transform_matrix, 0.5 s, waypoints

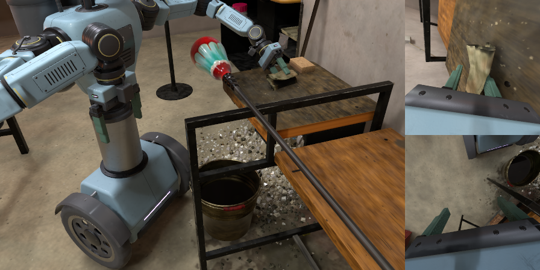R 330 -268 799, 0 0 -100, 0 100 0, 110. L 504 447 660, 73 -40 -56, -49 27 -83, 45. Camera 872 -758 1230, -44 70 -56, 86 50 -6
right matrix: -1.000 0.000 -0.001 0.330 0.000 1.000 0.000 -0.268 0.001 0.000 -1.000 0.799; gripper: 0.110
left matrix: -0.483 -0.488 0.727 0.504 -0.875 0.272 -0.399 0.447 -0.003 -0.829 -0.559 0.660; gripper: 0.045

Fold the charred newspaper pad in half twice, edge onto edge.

right matrix: -1.000 0.000 0.000 0.330 0.000 1.000 0.000 -0.268 0.000 0.000 -1.000 0.800
left matrix: -0.501 -0.563 0.657 0.453 -0.865 0.341 -0.368 0.475 -0.017 -0.753 -0.658 0.665
